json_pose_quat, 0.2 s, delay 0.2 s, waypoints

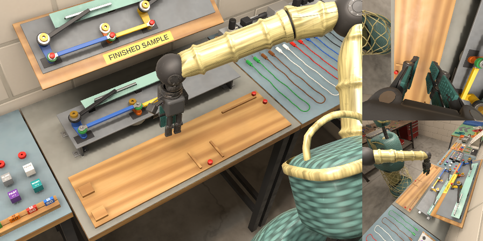R 651 -94 149, 2 0 -100, 97 -23 1, 30. Camera -17 416 1120, 51 -42 -75, -61 -79 3
{"arm": {"position": [0.651, -0.094, 0.149], "rotation": [0.003, 0.783, 0.622, 0.007], "gripper": 0.030}}

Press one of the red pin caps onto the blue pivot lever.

{"arm": {"position": [0.572, -0.147, 0.119], "rotation": [0.003, 0.805, 0.593, 0.003]}}
